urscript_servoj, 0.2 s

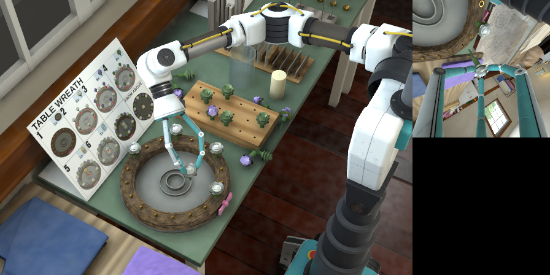R joints 80 8 -80 75 127 -85 -100, 441 200 985, -64 44 -63, -68 5 73, 33, tips 0 -21 198, 21 12 199, -20 11 199. Torso joints 378. Base. Camera -75 914 2229, 33 -52 -78, -85 -53 -1
servoj([1.4027, 0.1323, -1.4028, 1.3020, 2.2214, -1.4911, -1.7503])
rq_move(207)
set_thumb([0.000, -0.021, 0.198])
set_index([0.021, 0.012, 0.199])
set_middle([-0.020, 0.011, 0.199])
set_torso([0.378])
set_base([0.000, 0.000, 0.0000])

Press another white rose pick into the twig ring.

servoj([1.2890, 0.0002, -1.3446, 1.0833, 2.1916, -1.4717, -1.9361])
rq_move(229)
set_thumb([0.000, -0.007, 0.194])
set_index([-0.005, 0.000, 0.190])
set_middle([0.006, 0.000, 0.190])
